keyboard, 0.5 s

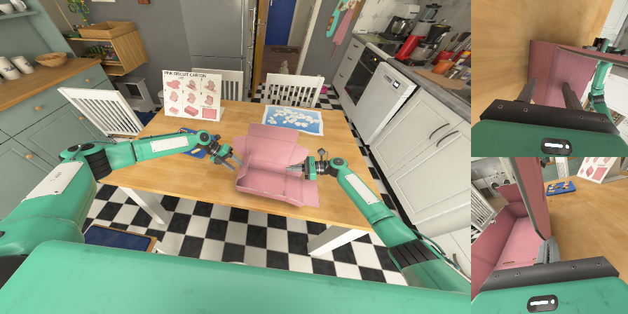R 265 626 475, -92 31 23, 24 1 97, 3. L 5 594 464, 74 64 -19, 63 -76 -16, 55. Base. Head 6 49. Camera 684, 0 75 66, 100 0 0

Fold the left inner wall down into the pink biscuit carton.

R> x3 L> d25 f7 s6 i6 j19 x1
